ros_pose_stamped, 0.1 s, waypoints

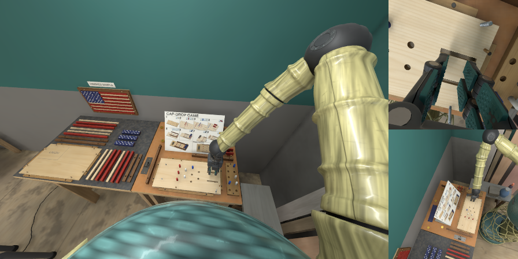R 519 -40 933, 0 1 -100, 6 -100 -1, 26. Base. Camera 129 13 1683, 69 11 -72, 16 -99 0
pose: {position: {x: 0.5187, y: -0.0396, z: 0.9325}, orientation: {x: -1.000, y: -0.030, z: 0.000, w: 0.004}}
gripper: {position: 0.0257}
base: {forward: 0.0000, left: 0.0000, turn_left: 0.000}

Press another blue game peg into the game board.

pose: {position: {x: 0.5124, y: -0.0662, z: 0.9321}, orientation: {x: -1.000, y: -0.025, z: 0.000, w: 0.006}}
base: {forward: -0.0002, left: 0.0000, turn_left: 0.000}
